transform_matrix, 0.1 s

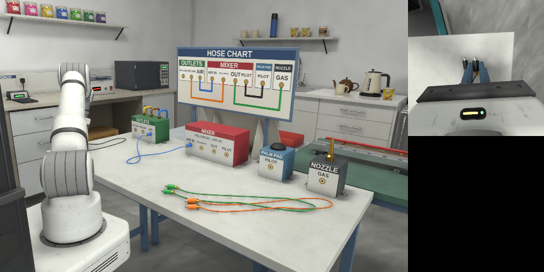R 468 513 44, -33 3 -94, 13 99 -2, 14. Base. Camera -392 -636 450, 85 46 -27, 49 -87 2
matrix: -0.935 0.127 -0.332 0.468 0.125 0.992 0.028 0.513 0.333 -0.015 -0.943 0.044; gripper: 0.014
base: 0.000 0.000 0.000

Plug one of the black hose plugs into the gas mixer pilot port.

matrix: -0.916 0.274 -0.295 0.473 0.278 0.960 0.027 0.481 0.290 -0.058 -0.955 0.086; gripper: 0.000
